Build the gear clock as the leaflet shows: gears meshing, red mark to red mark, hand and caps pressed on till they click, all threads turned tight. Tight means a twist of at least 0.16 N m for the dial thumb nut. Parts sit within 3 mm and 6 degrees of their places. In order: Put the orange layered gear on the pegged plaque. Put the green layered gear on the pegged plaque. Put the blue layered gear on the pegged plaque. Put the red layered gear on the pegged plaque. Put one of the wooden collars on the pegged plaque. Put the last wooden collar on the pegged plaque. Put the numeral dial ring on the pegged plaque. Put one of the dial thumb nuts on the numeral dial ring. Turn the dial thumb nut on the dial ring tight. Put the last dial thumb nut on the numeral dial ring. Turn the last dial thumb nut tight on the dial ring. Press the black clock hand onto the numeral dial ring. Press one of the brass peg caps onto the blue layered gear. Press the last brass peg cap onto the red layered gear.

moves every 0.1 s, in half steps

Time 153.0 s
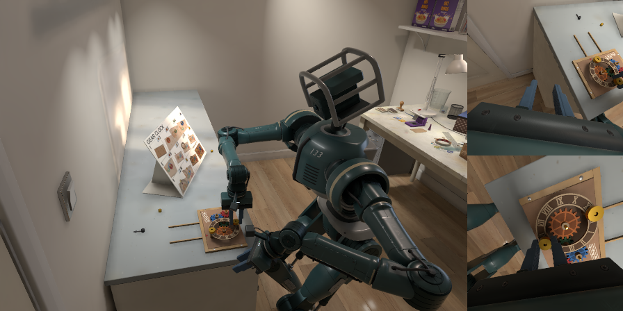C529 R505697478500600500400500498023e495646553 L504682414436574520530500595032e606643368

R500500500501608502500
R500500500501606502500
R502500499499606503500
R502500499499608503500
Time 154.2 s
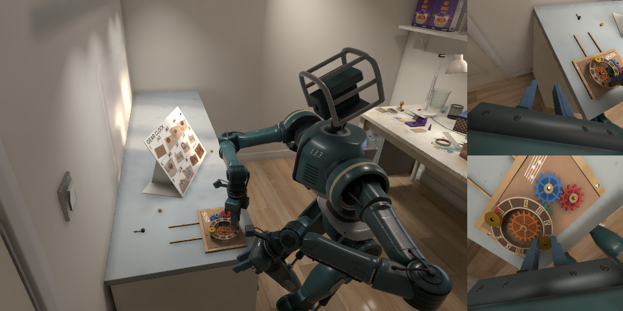C529 R505697478501600500535500594023e496652553 L504682414436574520530500595032e606643368

R502500499500468500510
R502500499500432500509
R502500499500410500500
R500500500499400498500
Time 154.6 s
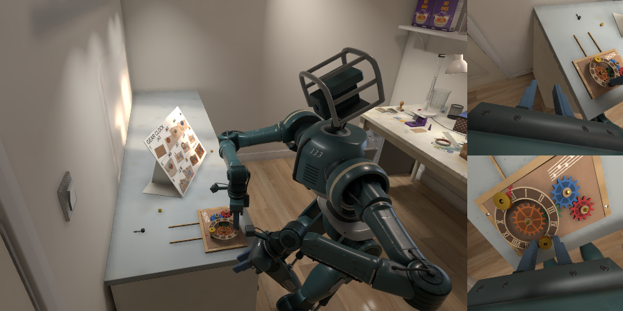C529 R505697478500600500492500600032e496650552 L504682414436574520530500595032e606643368

R498500501499394498500
R498500501500394500500
R500500500500394500500
R500500500500392500500
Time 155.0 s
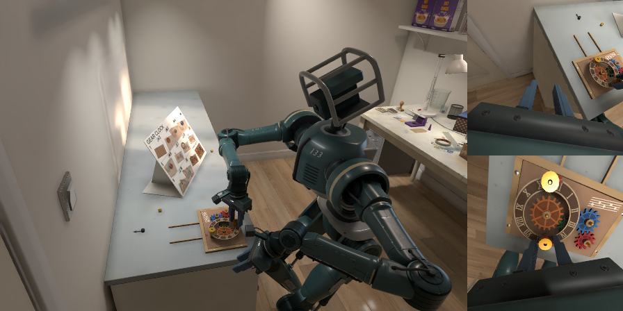C529 R505698478500600500422500563032e495647553 L504682414436574520530500595032e606643368

R500500500500392500500
R500500500501394497500
R500500500501394497500
R500500500500392500500
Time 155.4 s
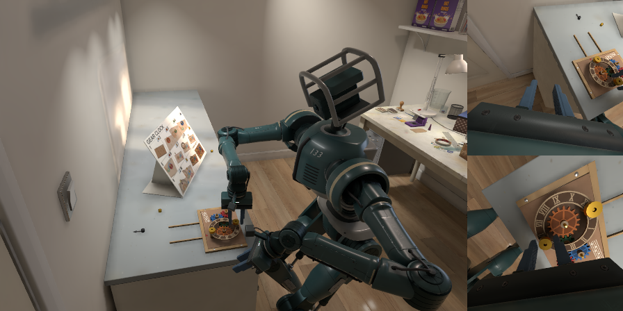C529 R505698478500600500401500486032e495645553 L504682414436574520530500595032e606643368

R500500500500392500500
R500500500499394498500
R500500500499394498500
R498498501500392500500
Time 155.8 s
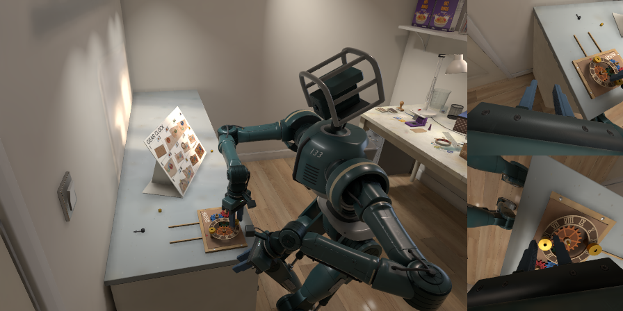C529 R505698478500600499443499418032e495643553 L504682414436574520530500595032e606643368

R500498500500392500500
R500500500501394497500
R500500500501394497500
R500500500500392500500
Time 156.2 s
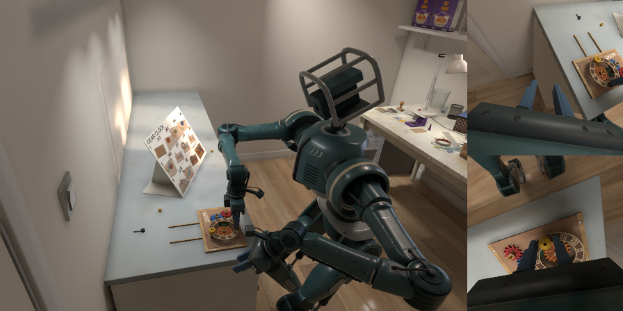C529 R505697478501600499522499402032e495642553 L504682414436574520530500595032e606643368

R500500500500392500500
R500500500500394500500
R500500500499394498500
R500500500499396498500
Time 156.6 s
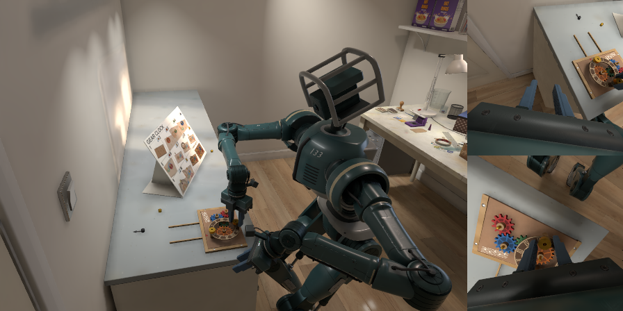C529 R505697478501600499586499449032e495640553 L504682414436574520530500595032e606643368

R498500501500414500500
R500500500500442500488
R500500500500496500500
R500500500500550500500
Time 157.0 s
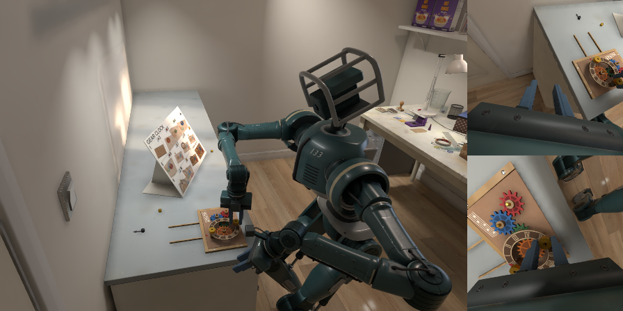C529 R505697478501600499599499486024e495640553 L504682414436574520530500595032e606643368

R500500500501586502500
R500500500501602502500
R500500500500606500500
R500500500500608500500
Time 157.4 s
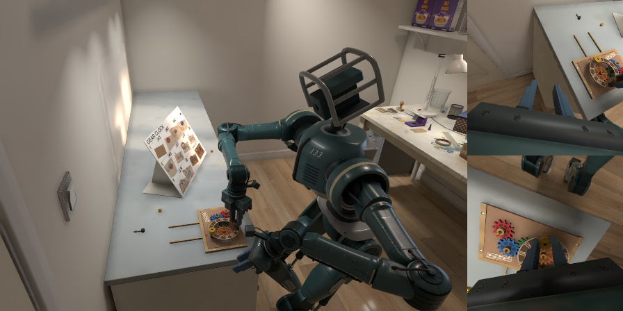C529 R505697478501600499565499424023e495641553 L504682414436574520530500595032e606643368

R500500500500608500500
R500500500500606500500
R500500500501606502500
R500500500501608502500
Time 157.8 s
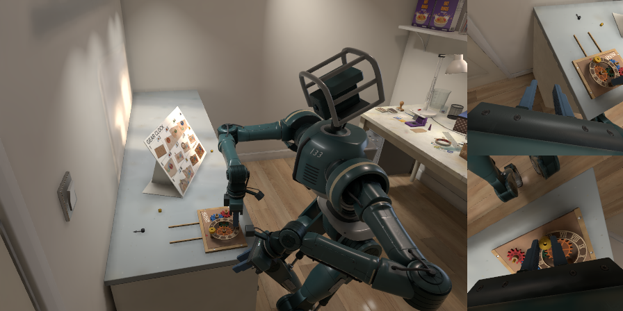C529 R505697478501600499489500401023e495642553 L504682414436574520530500595032e606643368

R500500500499608503500
R500500500499606503500
R499500498500606500500
R499500498500608500500
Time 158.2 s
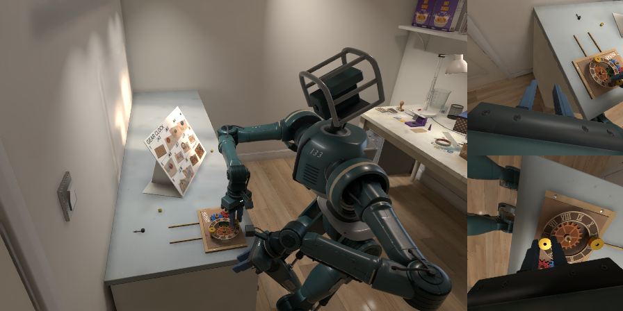C529 R505697478500600500420500441023e495644553 L504682414436574520530500595032e606643368

R499500498499608503500
R502500499499608503500
R502500499498608501500
R502500499500606500500
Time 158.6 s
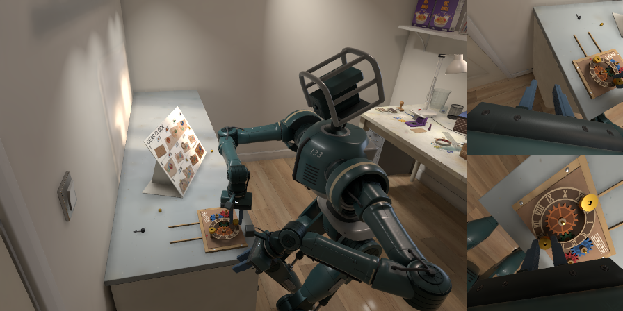C529 R505697478500600500402500519023e495646553 L504682414436574520530500595032e606643368

R502500499500606500500
R502500499501606502500
R502500499501608502500
R502500499500608500500
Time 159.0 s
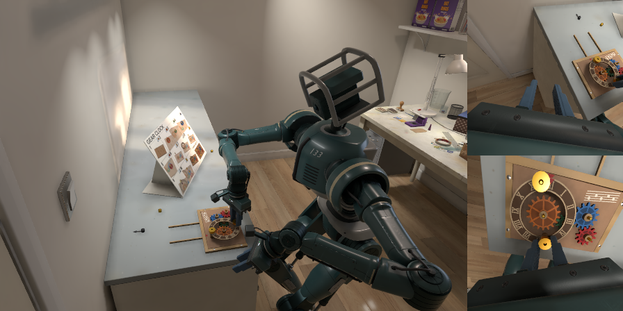C529 R505697478500600500447500585023e496648553 L504682414436574520530500595032e606643368

R502500499500606500500
R502500499500604500500
R502500499501586502500
R502500499501564502500
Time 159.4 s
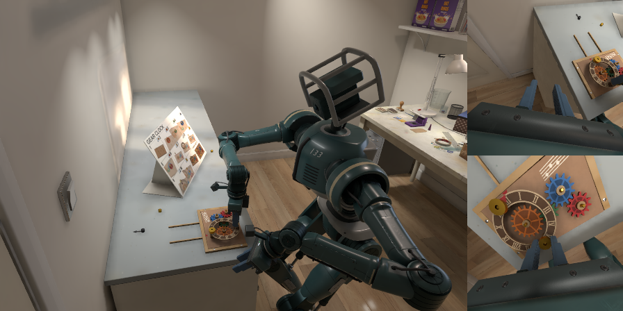C529 R505697478501600500520500598023e496651552 L504682414436574520530500595032e606643368

R502500499500536500500
hold
hold
R502500499500468500510
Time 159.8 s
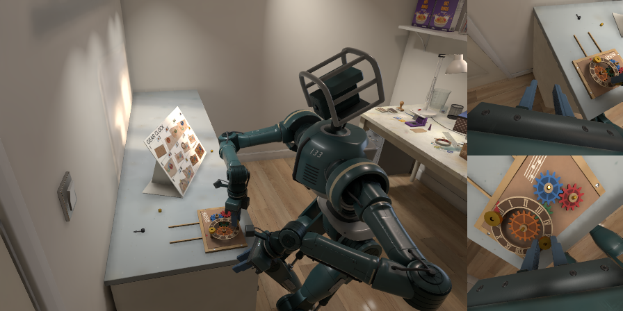C529 R505697478501600500535499594023e496651552 L504682414436574520530500595032e606643368

R502500499499434498509
R500500500499410498500
R498500501500398500500
R498500501500394500500
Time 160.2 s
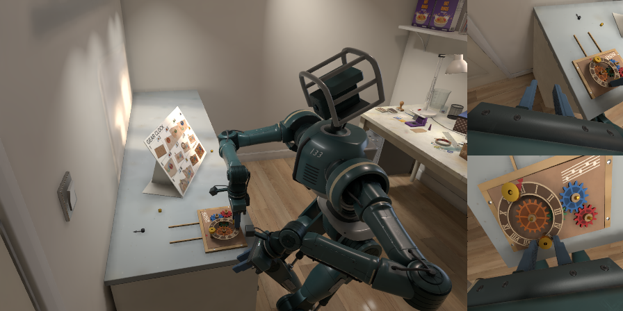C529 R505698478500600500473500596032e496649552 L504682414436574520530500595032e606643368

R498500501499394498500
R498500501499394498500
R500500500500394500500
R500500500500392500500
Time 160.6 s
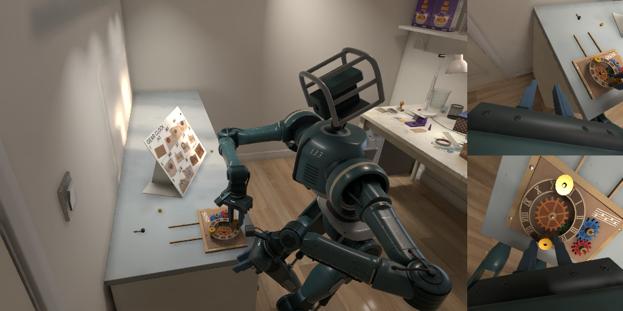C529 R505698478500600500411500546032e495647553 L504682414436574520530500595032e606643368

R500500500502392499500
R500500500499394498500
R499498498499394498500
R500498500500392500500
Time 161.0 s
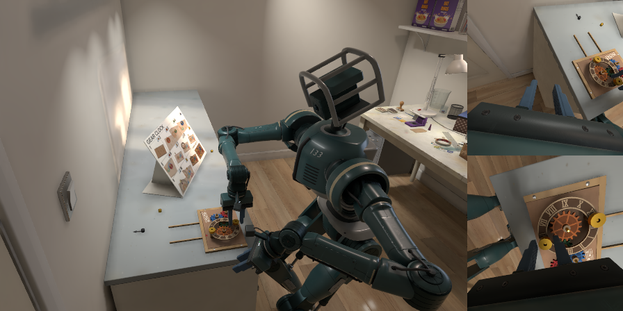C529 R505697478500600499406500466032e495644553 L504682414436574520530500595032e606643368

R500500500500392500500
R500502500501394497500
R500500500501394497500
R500498500500392500500
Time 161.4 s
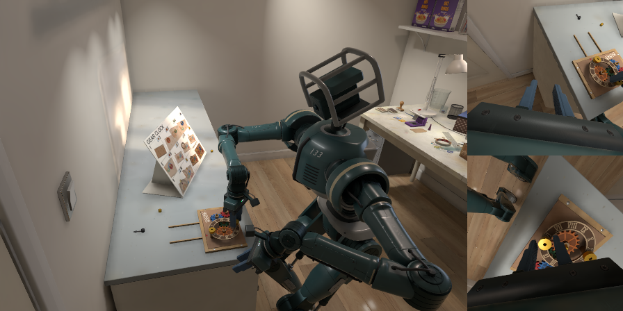C529 R505697478501600500461500408032e495643553 L504682414436574520530500595032e606643368

R500500500500392500500
R500500500499394498500
R500500500499394498500
R500500500500392500500
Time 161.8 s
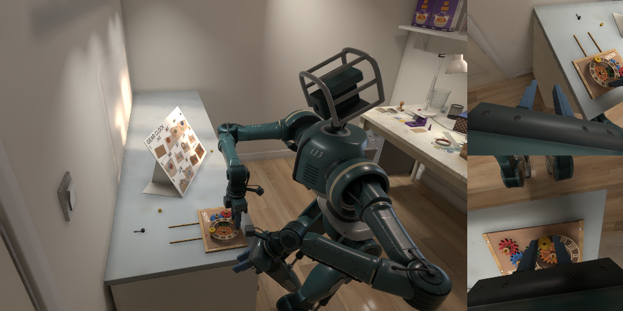C529 R505697478501600499541499409032e495641553 L504682414436574520530500595032e606643368

R500500500500392500500
R500500500500394500500
R498500501502398499500
R500500500502414499500
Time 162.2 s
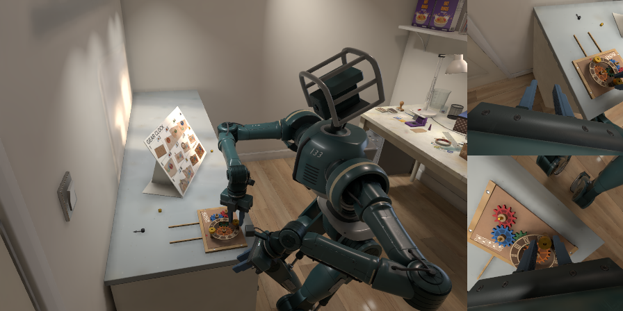C529 R505697478501600500594499467032e495640553 L504682414436574520530500595032e606643368

R500500500500440500488
R500500500500496500500
R500500500500552500500
R500500500500586500500
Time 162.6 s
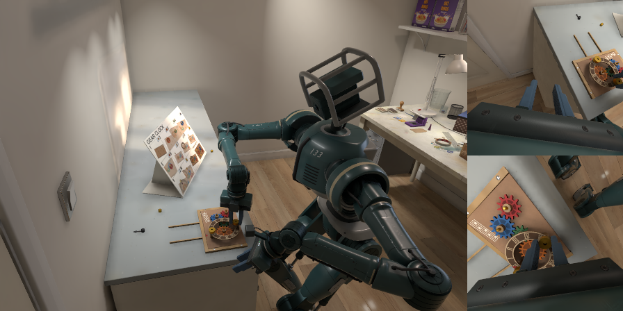C529 R505697478501600500596499473024e495640553 L504682414436574520530500595032e606643368

R501500502500600500500
R501500502500606500500
R500500500500608500500
R500500500501608502500
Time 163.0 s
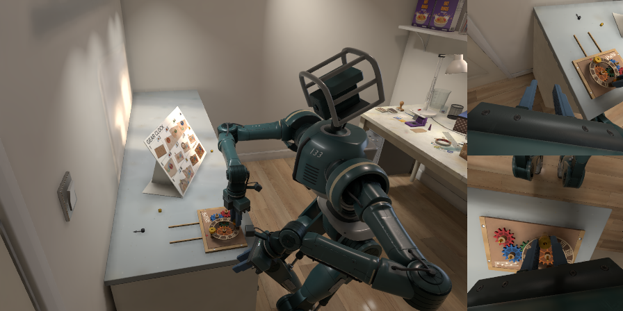C529 R505697478501600499548499412023e495641553 L504682414436574520530500595032e606643368

R502500499501608502500
R501500497499606503500
R500500500498606501500
R499500498498608501500
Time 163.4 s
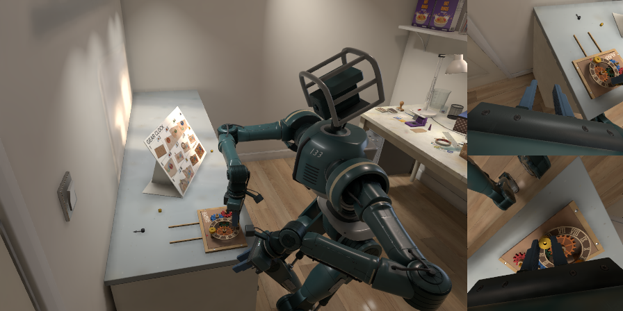C529 R505697478500600499469499405023e495643553 L504682414436574520530500595032e606643368

R501500497500608500500
R501500497501606502500
R501500497499606503500
R499500498498608501500
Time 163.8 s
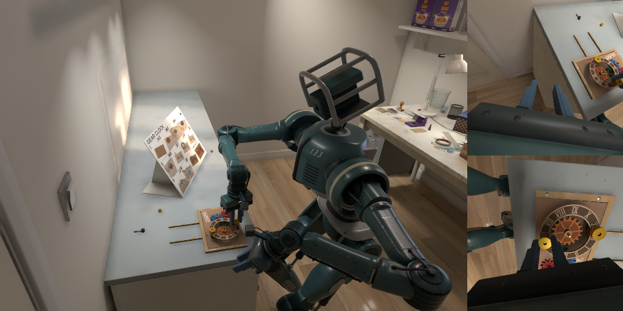C529 R505697478500600500409500458023e495644553 L504682414436574520530500595032e606643368

R498500496498608501500
R498500496499608503500
R501500497499606503500
R501500497498606501500
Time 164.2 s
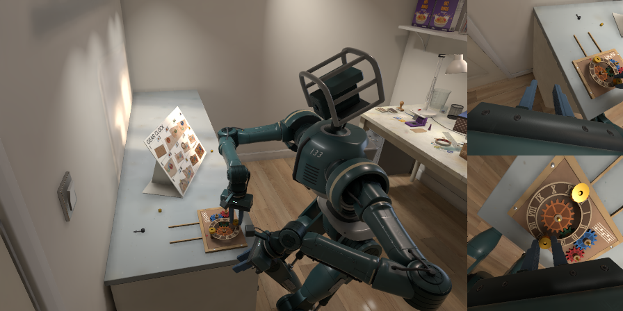C529 R505698478500600500408500538023e495646553 L504682414436574520530500595032e606643368

R499500498498608501500
R499500498500608500500
R499500498501606502500
R499500498501606502500
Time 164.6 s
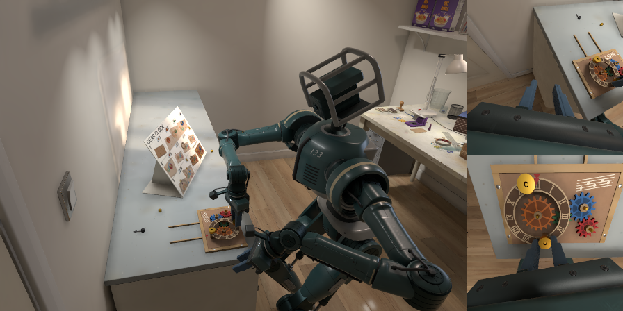C529 R505698478501600500465500594023e496649553 L504682414436574520530500595032e606643368

R499500498501604502500
R499500498501588502500
R500500500500564500500
R500500500500534500500
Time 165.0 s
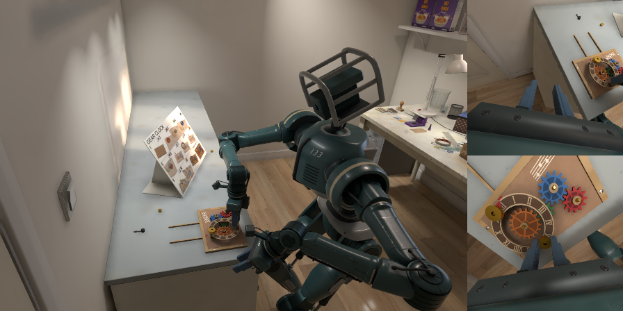C529 R505698478501600500530500595023e496651552 L504682414436574520530500595032e606643368

R500500500500512500500
hold
hold
R500500500500468500509
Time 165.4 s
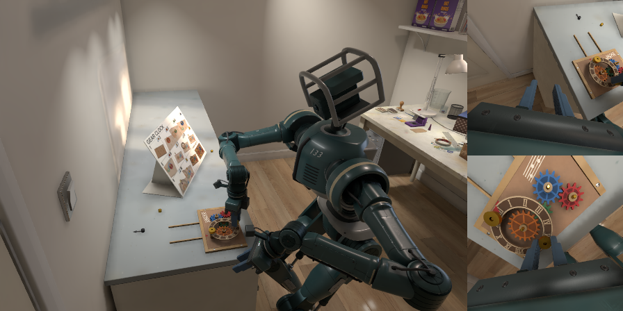C529 R505698478501600500535500594023e496651552 L504682414436574520530500595032e606643368

R500500500500432500500
R500500500500412500500
R500500500500400500500
R500498500499394498500
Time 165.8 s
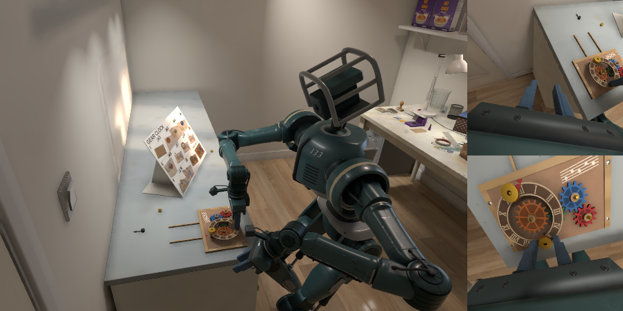C529 R505698478500600500473500596032e496649552 L504682414436574520530500595032e606643368

R500500500499392498500
R500500500500394500500
R500500500500394500500
R500500500499392498500
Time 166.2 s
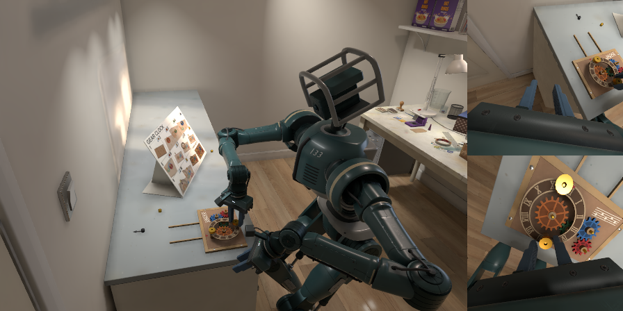C529 R505697478500600500411500546032e495646553 L504682414436574520530500595032e606643368

R498500501501392497500
R498500501500394500500
R500500500500394500500
R500500500499392498500
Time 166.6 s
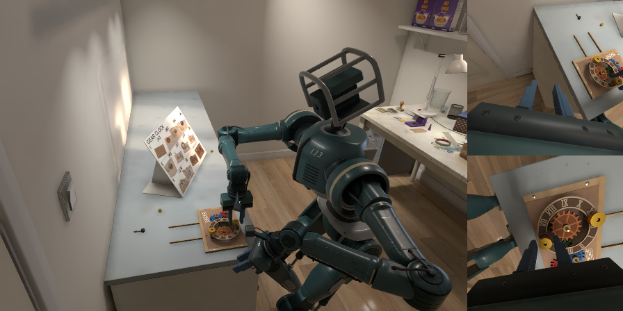C529 R505698478500600500406500466032e495644553 L504682414436574520530500595032e606643368

R500500500499392498500
R500500500500394500500
R500498500500394500500
R500498500502392499500
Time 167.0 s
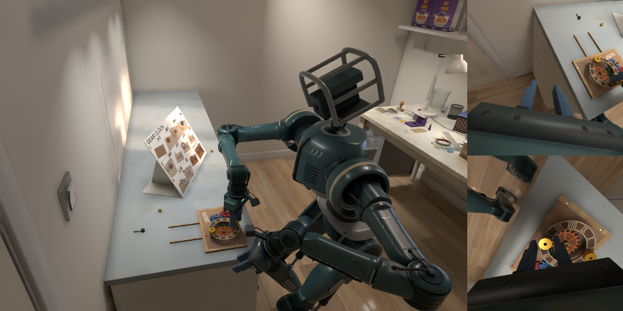C529 R505697478500600499461499408032e495643553 L504682414436574520530500595032e606643368

R500500500502392499500
R502500499499394498500
R500500500499394498500
R498500501500392500500
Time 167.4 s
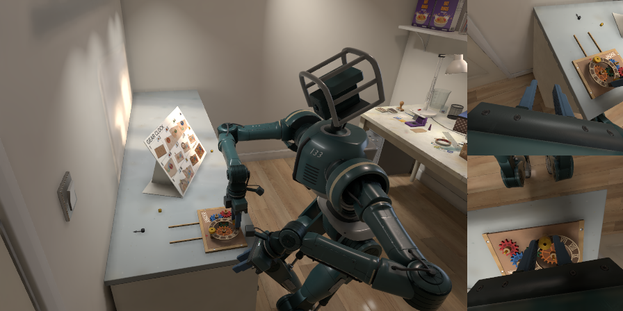C529 R505697478501600499541499409032e495641553 L504682414436574520530500595032e606643368

R500500500500392500500
R500500500502394499500
R500500500502398499500
R500500500499414498500
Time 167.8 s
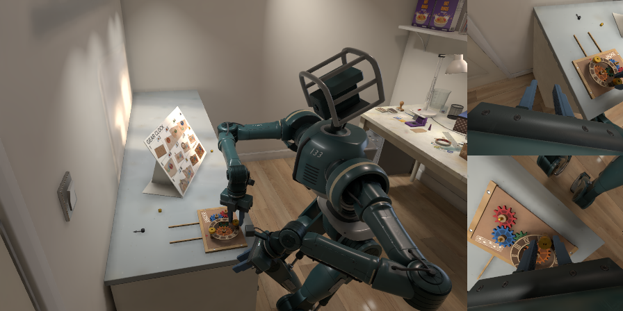C529 R505697478501600500594499467032e495640553 L504682414436574520530500595032e606643368

R500500500499440498488
R500500500500494500500
R500500500501548502500
R500500500501582502500
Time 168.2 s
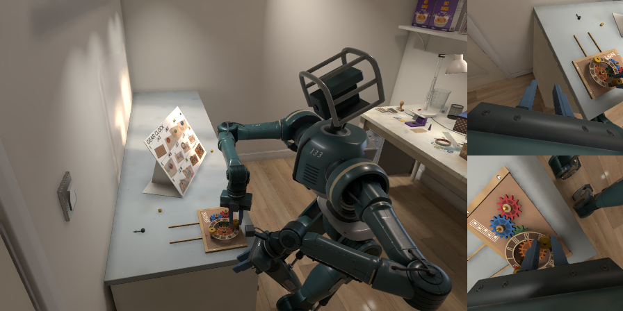C529 R505697478501600499597499474023e495640553 L504682414436574520530500595032e606643368

R500500500500596500477
R500500500500600500500
R500500500500602500500
R500500500500602500500
